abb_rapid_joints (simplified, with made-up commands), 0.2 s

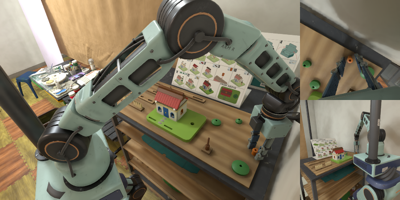R joints 23 48 9 84 -9 49 12, 578 -169 36, 0 0 -100, -40 -92 0, 37. Torso joints 309. Base. Camera 113 -353 598, 30 74 -61, 89 -45 -11
MoveAbsJ [23.3,47.8,9.3,84.0,-9.0,48.9,12.5], v10, fine, tool0;
g_MoveTo 37.2;
Set_torso [308.9];
Set_base [0.0,0.0,0.0];

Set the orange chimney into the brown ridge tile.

g_MoveTo 0.2;
